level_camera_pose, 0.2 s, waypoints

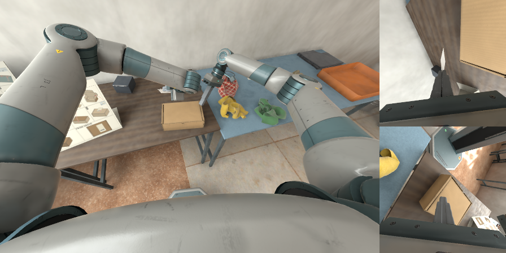R 71 554 525, -41 84 -36, -63 -54 -55, 0. L -135 474 554, -54 61 58, 5 71 -71, 0. Base. Head -6 57. Camera 675, 0 84 54, 100 0 0
R518639381459584464437446445000 L466618388446561558505571429000 B500500500 E500500

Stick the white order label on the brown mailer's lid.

L484618378445561557506571430000
